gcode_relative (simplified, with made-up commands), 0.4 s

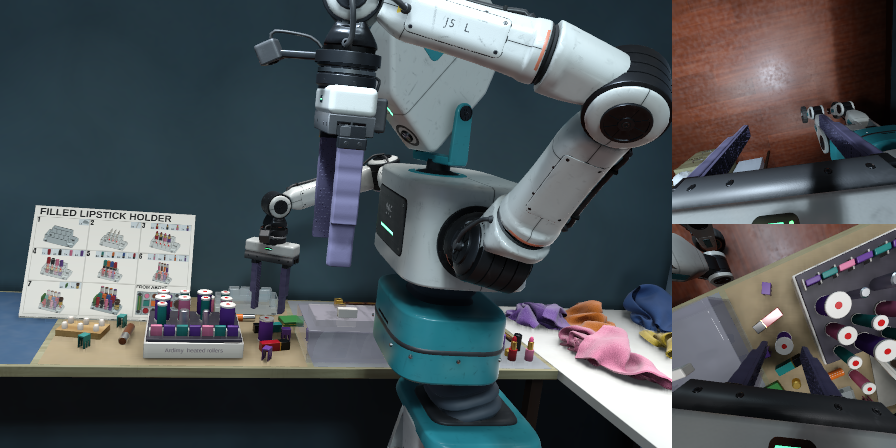R 317 -481 874, 0 1 -100, 90 -44 0, 61. L 306 398 1241, 0 0 -100, 0 -100 0, 128. Base. Camera 410 1096 1390, -15 -97 -18, -99 14 9

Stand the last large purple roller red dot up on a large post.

T1 G91 G1 X-1.1 Y-1.5 Z-24.8 A-0.5 B0.1 C0.0 S61.2
